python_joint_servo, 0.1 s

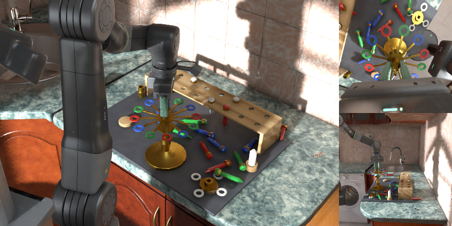R joints -5 19 96 0 65 80, 463 -27 195, 0 0 -100, -97 -26 0, 25. Torso joints 496. Base. Camera -538 -454 996, 74 30 -60, 38 -92 0
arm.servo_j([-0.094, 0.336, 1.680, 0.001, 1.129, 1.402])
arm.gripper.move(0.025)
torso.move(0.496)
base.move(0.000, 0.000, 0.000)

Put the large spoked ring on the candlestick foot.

arm.servo_j([-0.093, 0.369, 1.712, 0.001, 1.064, 1.401])
arm.gripper.move(0.000)
